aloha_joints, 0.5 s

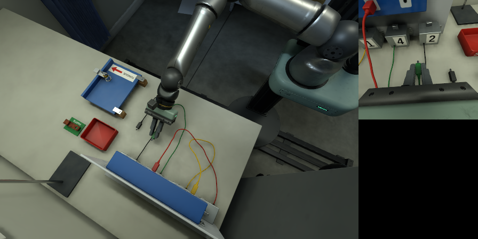R joints 95 77 69 98 109 -18 -10, 545 -423 63, 77 1 -64, 2 -100 0, 13. Torso joints 533. Camera 645 -222 733, -28 -20 -94, -48 88 -5
[1.667, 1.345, 1.203, 1.704, 1.908, -0.314, -0.175, 0.12, 0.533]

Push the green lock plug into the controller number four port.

[1.525, 1.247, 1.271, 1.580, 1.989, -0.407, -0.108, 0.00, 0.532]
